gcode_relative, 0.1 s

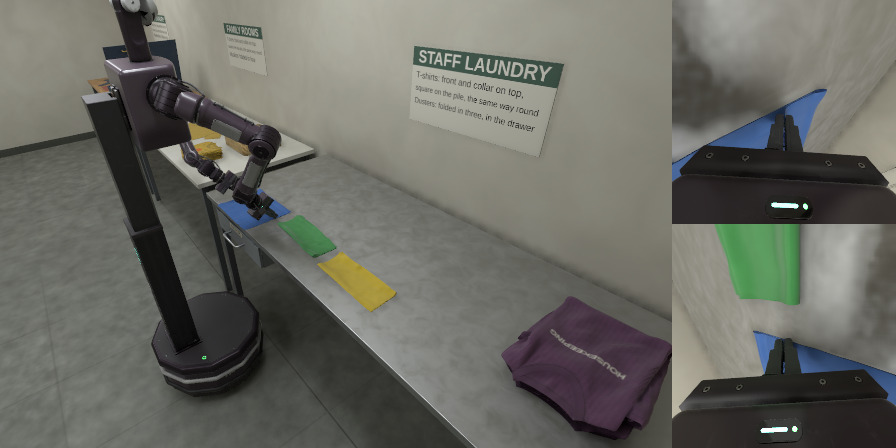R 390 -136 819, 64 8 -77, -77 0 -64, 2. L 366 147 820, 59 -38 -71, 77 -1 64, 2. Base. Camera -225 -1499 1693, 48 69 -54, 81 -59 -4

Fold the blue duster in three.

T1 G91 G1 X-1.0 Y-0.1 Z0.0 A0.0 B0.0 C0.0 S4.0
T2 G91 G1 X-1.0 Y-0.1 Z-0.1 A0.0 B0.0 C0.0 S3.9
